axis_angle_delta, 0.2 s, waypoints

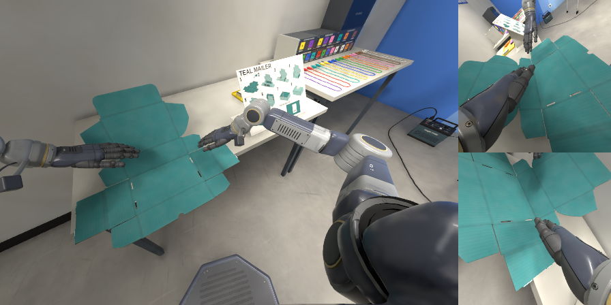R 521 -101 825, 0 -1 -100, 53 85 -1, 29, tips 55 104 74, 27 144 97, 4 153 102, -18 145 98, -40 123 85. L 473 283 884, 4 -7 -100, -41 91 -8, 29, tips 55 -104 74, 27 -144 97, 4 -153 102, -17 -144 97, -40 -123 85. Base. Camera 109 -20 1295, 65 -17 -74, -25 -97 0

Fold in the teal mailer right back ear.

right position: 3.3 -2.5 -0.2; rotation: -0.21 0.16 0.96 5.6; thumb: 0.1 0.0 0.0; index: 0.0 0.0 0.0; middle: 0.0 -0.1 0.1; ring: 0.0 0.0 0.0
left position: 0.3 -5.2 -1.8; rotation: 0.50 0.29 -0.81 3.7; gripper: 3.0; thumb: 0.0 0.0 -0.1
base: 0.0 0.0 0.0
